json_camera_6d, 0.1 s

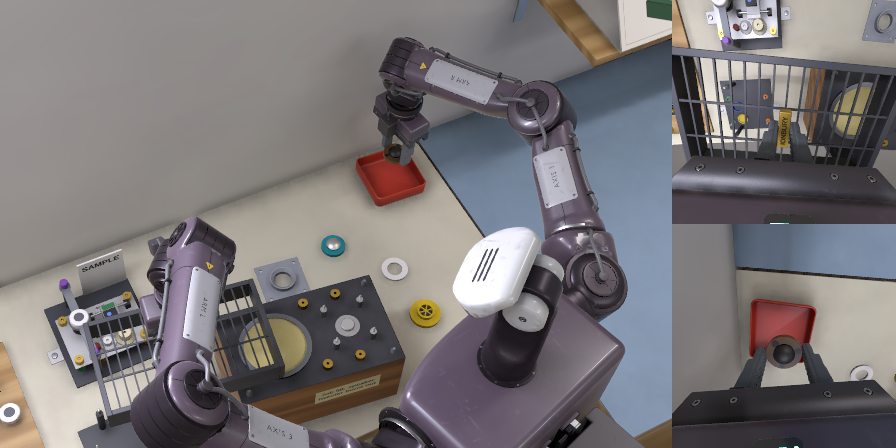R 118 -145 2190, -6 58 81, 60 67 -43, 46. L -241 181 1761, -6 58 81, 94 -24 25, 14. Base. Camera 1802, 7 -57 -82
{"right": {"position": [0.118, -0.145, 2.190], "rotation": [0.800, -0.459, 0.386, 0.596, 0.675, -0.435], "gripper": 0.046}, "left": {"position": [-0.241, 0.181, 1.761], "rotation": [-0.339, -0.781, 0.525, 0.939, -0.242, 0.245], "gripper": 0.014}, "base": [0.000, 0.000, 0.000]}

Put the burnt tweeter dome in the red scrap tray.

{"right": {"position": [0.116, -0.128, 2.220], "rotation": [0.854, -0.391, 0.345, 0.517, 0.720, -0.464], "gripper": 0.044}, "left": {"position": [-0.241, 0.181, 1.759], "rotation": [-0.339, -0.781, 0.525, 0.939, -0.243, 0.244], "gripper": 0.000}, "base": [0.000, 0.000, 0.000]}
